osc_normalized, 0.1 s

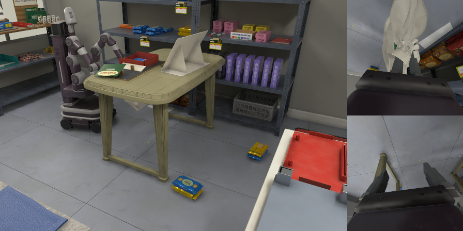R 300 -258 465, 30 -9 -95, 30 95 0, 94. L 424 213 415, 41 3 -91, -7 100 0, 15. Base. Camera 1357 -2338 1370, -18 88 -45, 98 20 1

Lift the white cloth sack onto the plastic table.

[0.000, 0.000, 0.000, 0.000, 0.000, 0.000, -1.00, -0.064, 0.012, 0.075, 0.007, -0.033, 0.009, 0.81, 0.000, 0.000, 0.000]
